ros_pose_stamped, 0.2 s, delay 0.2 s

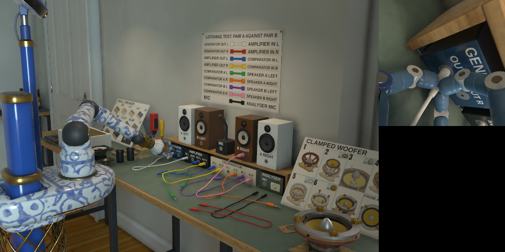R 740 261 32, 87 -1 -49, 23 -87 43, 5, tips 0 -13 133, 4 3 128, -13 6 133. Base. Camera -593 -1501 642, 63 75 -20, 77 -64 0
pose: {position: {x: 0.7404, y: 0.2609, z: 0.0324}, orientation: {x: 0.835, y: 0.216, z: 0.488, w: 0.133}}
gripper: {position: 0.0053}
thumb: {thumb_x: 0.0000, thumb_y: -0.0129, thumb_z: 0.1335}
index: {index_x: 0.0042, index_y: 0.0026, index_z: 0.1282}
middle: {middle_x: -0.0126, middle_y: 0.0062, middle_z: 0.1328}
base: {forward: 0.0000, left: 0.0000, turn_left: 0.000}

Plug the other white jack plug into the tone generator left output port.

pose: {position: {x: 0.7384, y: 0.2600, z: 0.0335}, orientation: {x: 0.834, y: 0.215, z: 0.489, w: 0.134}}
gripper: {position: 0.0099}
thumb: {thumb_x: 0.0000, thumb_y: -0.0163, thumb_z: 0.1336}
index: {index_x: 0.0066, index_y: 0.0039, index_z: 0.1283}
middle: {middle_x: -0.0150, middle_y: 0.0073, middle_z: 0.1328}
